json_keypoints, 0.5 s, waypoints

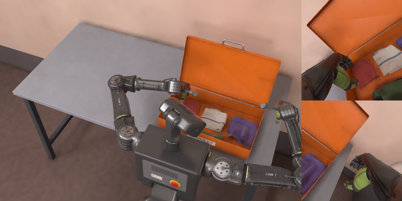R 486 -396 224, 14 0 -99, 99 -1 14, 52, tips 15 13 125, 21 80 125, 4 80 125, -12 81 122, -28 83 109. L 467 89 181, 8 -3 -100, -100 1 -8, 46, tips 15 -16 124, 21 -78 126, 4 -77 125, -13 -78 121, -28 -80 109. Base. Camera -763 -267 1562, 61 28 -74, 39 -92 -2
{"right": {"points": [468.9, -395.7, 342.6, 450.0, -395.9, 218.8, 521.1, -396.4, 228.8], "thumb": [15.1, 13.4, 124.5], "index": [21.0, 80.0, 125.4], "middle": [4.1, 80.4, 125.2], "ring": [-12.4, 80.7, 121.8], "little": [-27.6, 83.0, 109.4]}, "left": {"points": [457.4, 92.6, 300.7, 433.7, 89.1, 178.5, 500.0, 88.4, 183.8], "thumb": [15.2, -16.1, 124.1], "index": [21.1, -77.8, 125.8], "middle": [3.9, -77.3, 125.0], "ring": [-12.6, -77.7, 121.5], "little": [-27.8, -79.7, 108.8]}, "base": [0.0, 0.0, 0.000]}

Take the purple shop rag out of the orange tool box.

{"right": {"points": [468.5, -394.6, 343.2, 449.6, -395.1, 219.4, 520.7, -395.6, 229.3], "thumb": [15.2, 14.3, 124.3], "index": [21.0, 79.7, 125.4], "middle": [4.1, 79.7, 125.6], "ring": [-12.3, 80.9, 121.8], "little": [-27.5, 83.2, 109.4]}, "left": {"points": [456.9, 93.5, 300.9, 433.3, 89.7, 178.7, 499.5, 89.0, 184.0], "thumb": [15.3, -15.9, 124.1], "index": [21.5, -76.9, 125.3], "middle": [4.0, -77.8, 125.2], "ring": [-12.6, -78.1, 121.5], "little": [-27.7, -79.9, 108.8]}, "base": [7.4, -94.7, -0.002]}
